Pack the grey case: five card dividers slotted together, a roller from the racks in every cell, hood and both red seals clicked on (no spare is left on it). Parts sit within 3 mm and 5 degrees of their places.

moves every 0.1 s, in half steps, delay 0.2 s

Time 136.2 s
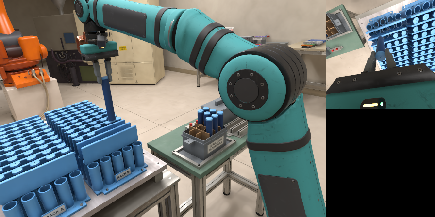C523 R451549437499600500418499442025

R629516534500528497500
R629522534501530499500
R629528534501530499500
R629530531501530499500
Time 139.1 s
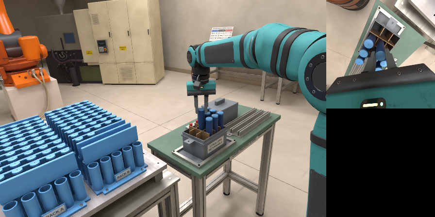C523 R535597461500600500400501507025

R500520497
hold
hold
hold
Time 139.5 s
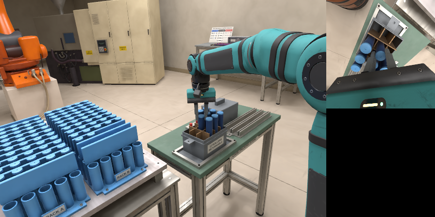C523 R535604461500600500400500507025

R501498499500500500510
hold
hold
hold
R500484497
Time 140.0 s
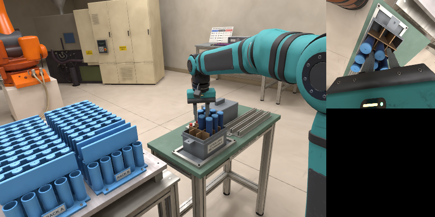C523 R535604461500600500400500507035

R500464497
R496434496
R488410492
R464406486501494501500
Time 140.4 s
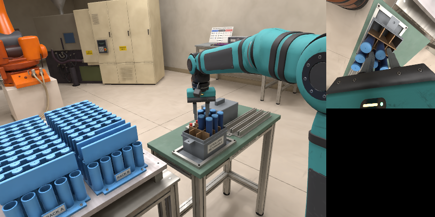C523 R535602461500600500400500507035

R434428475500486500500
R404458466500478500500
R385484460500474500500
R378496458500472500500
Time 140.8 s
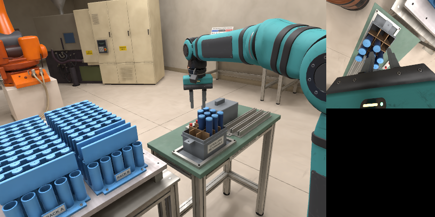C523 R529588459500600500400500504035

R376500454499472501500
R375500456499472501500
R375502456500474503500
R373502454500474503500
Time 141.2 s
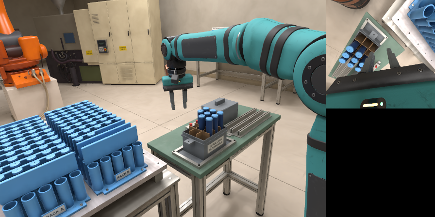C523 R509586452501600500401501488035

R373502454500474503500
R373502454499472501500
R375502456499472501500
R375502456499472501500
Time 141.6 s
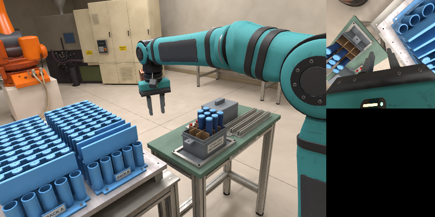C523 R487587445500600500404501472035

R375502456500474503500
R375502456500474503500
R375502456499474501500
R375502456499474501500
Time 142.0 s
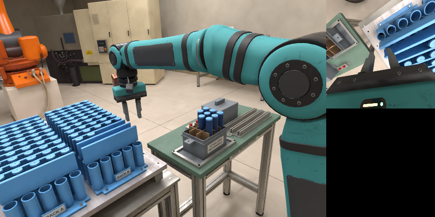C523 R465587437500600500410500456035

R375502456500474500500
R388502459501476501500
R407502466499480501500
R438500476499486501500
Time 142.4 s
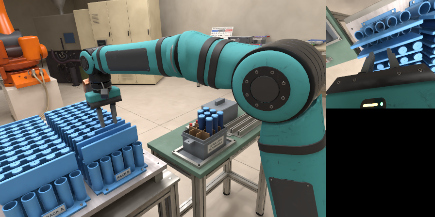C523 R443588430500600500418500442035

R468498487
R491498495
hold
hold
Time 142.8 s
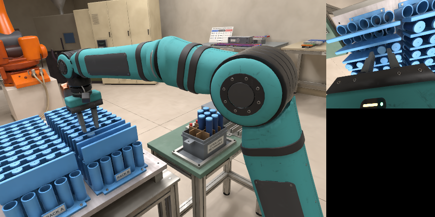C523 R430588426501600500424500435035

R499516499
R499534499
R499548499
R500548497
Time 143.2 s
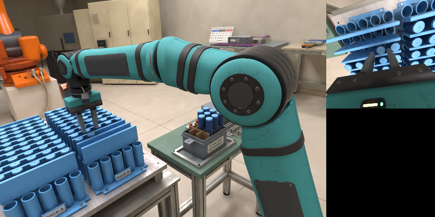C523 R430590426500600500424500435035

R503532497
hold
R501500499
R501496499501500501464
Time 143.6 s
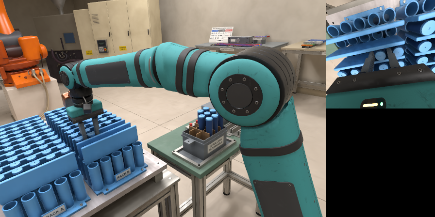C523 R429598425500600500424500435035

hold
hold
hold
R500494497
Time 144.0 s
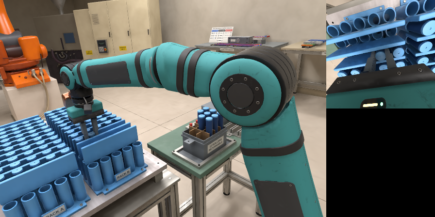C523 R430598426500600500424500435025

R500472497
R501444499
R501406499
R501378499
R501362499
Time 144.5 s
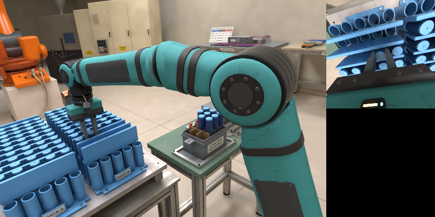C523 R429594425500600500424500435025

R501358499
R501358499
R506362500
R526382507500504500500
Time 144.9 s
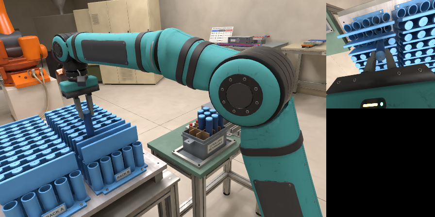C523 R429572426499600500424500435025

R552410518500510500500
R585450532500518500500
R611480545500524500500
R627500551499528499500
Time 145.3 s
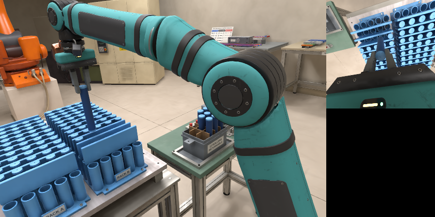C523 R433551427499600500423500436025

R631506552500528500500
R631508552501528499500
R630512551501528499500
R630516551501528499500
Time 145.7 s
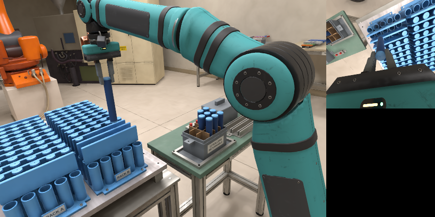C523 R453550436499600499414499449025

R628522553501528499500
R628528553501528499500
R627534551501528499500
R625538550501528499500
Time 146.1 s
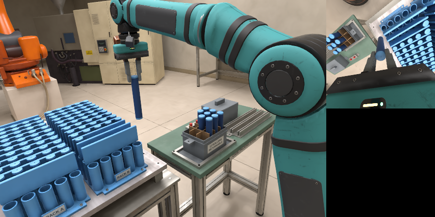C523 R475553445499600500407499464025

R625540550501528499500
R625540550501530499500
R625538550501530499500
R625542550501528499500
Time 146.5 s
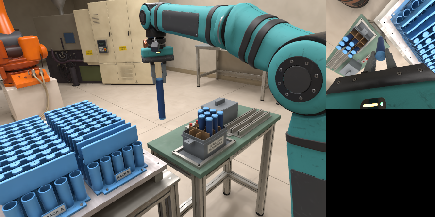C523 R497559454499600500402499481025

R621544549501526499500
R601544541501524499500
R576540529501518499500
R543526515501512499500
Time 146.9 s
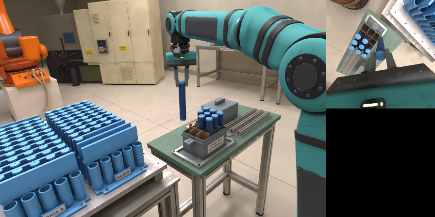C523 R518567463499600500400499498025

hold
hold
R501498499
hold
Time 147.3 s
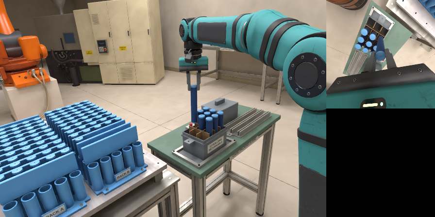C523 R528573467499600500400499507025

R501498499
hold
hold
hold
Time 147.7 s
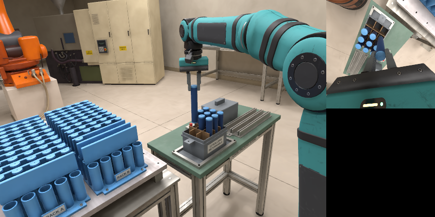C523 R528573468499600500400499507025

R500496497
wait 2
R501514496
R503536497
R503566497
R503586497
R501598496
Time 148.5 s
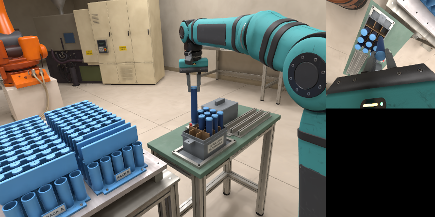C523 R528575467499600500400499507025

R501600496
R500586497
R501568499
R501548499
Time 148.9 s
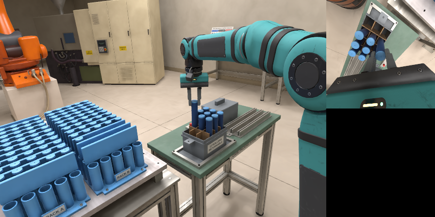C523 R529592467499600500400499507025

R501536496
R501522496
hold
hold
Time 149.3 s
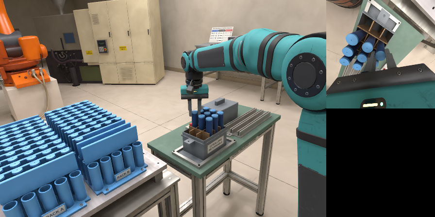C523 R529602467499600500400499507025

hold
R501496499500500500510
hold
hold
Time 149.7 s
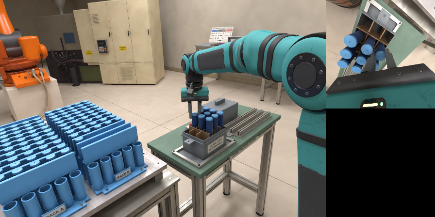C523 R529604467499600500400499507025

hold
R500484497
R500460497
R494430495
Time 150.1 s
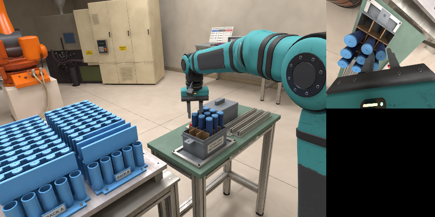C523 R529604467499600500400499507035

R483406489500498500500
R457408479500492500500
R425430464500484500500
R399462451500476500500
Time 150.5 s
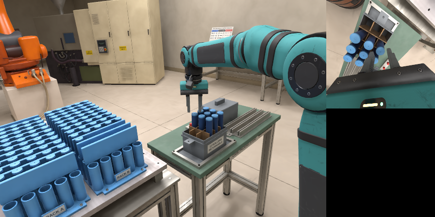C523 R528595467499600500400499507035

R381484443500472500500
R376496440500472500500
R374502439500474500500
R374502439500474500500
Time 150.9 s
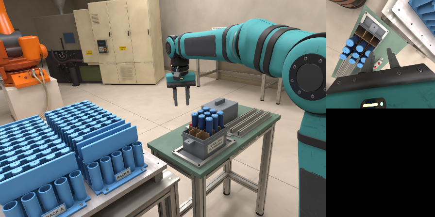C523 R512586460500600501400500495035

R374502439499474501500
R373502437499472501500
R373502437499474501500
R373502437500474500500
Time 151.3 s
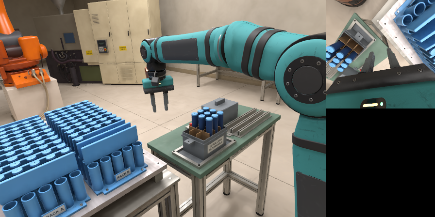C523 R490586450501600501402501479035

R373502440499474501500
R373502440499472501500
R373502440499472501500
R374504439500474503500
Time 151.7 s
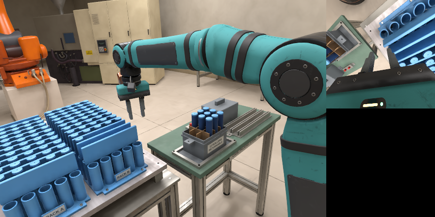C523 R468587439501600501407501464035

R373502437500474503500
R373504440499474501500
R373502440500474500500
R384504445500476500500
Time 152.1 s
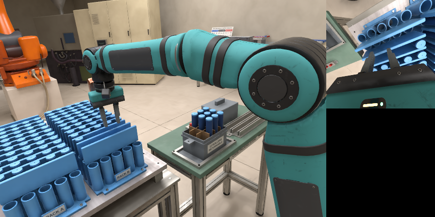C523 R446587429500600501414501449035

R405500453499480501500
R435500467499486501500
R467500483
hold
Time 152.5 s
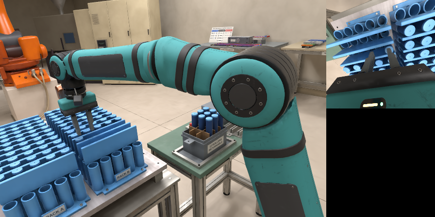C523 R425588420501600501423501437035

hold
R501496499
hold
R501506499
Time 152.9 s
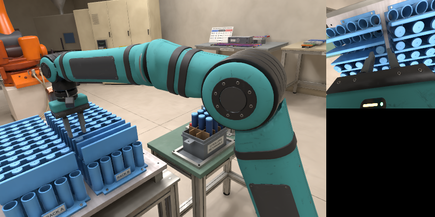C523 R421588418501600500425501434035

R503524500
R503540500
R503548500
R501540499
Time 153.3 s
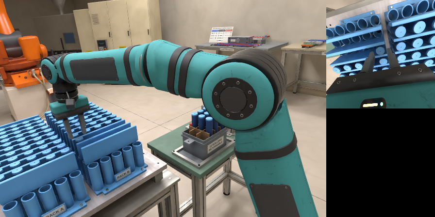C523 R421591418501600500424501434035

hold
R501506499
hold
R501498499500500500464
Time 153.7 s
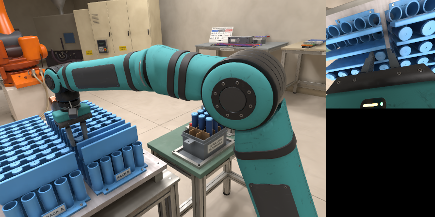C523 R421597418500600500424500434035

hold
hold
hold
R501484499
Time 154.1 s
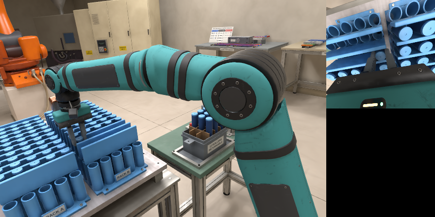C523 R421597418501600500424500434025

R501462499
R501426499
R501394499
R501372499
R501362499
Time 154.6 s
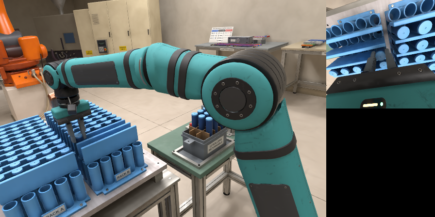C523 R421592418501600500424500434025

R501360499
R501360499
R513372501500502500500
R533394506500504500500
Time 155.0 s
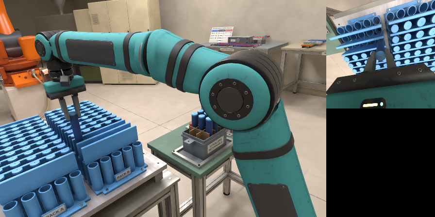C523 R421570418500600500424500434025

R564426513500510500500
R596460523500518500500
R620486529500524500500
R632502531500526500500
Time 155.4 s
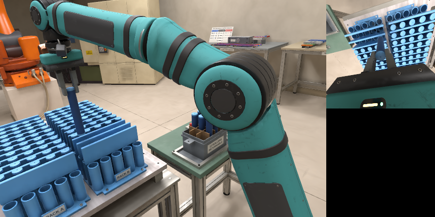C523 R426550419500600500423500436025

R636504532501526499500
R634506531501526499500
R634508531501526499500
R634512531500526500500
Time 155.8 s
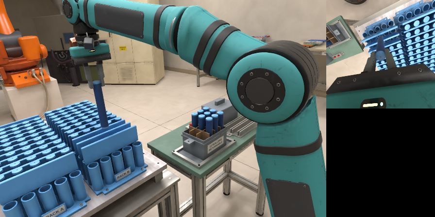C523 R447550425500600500414500449025

R634518531501526499500
R632524531501526499500
R630528530501524499500
R630530530501524499500
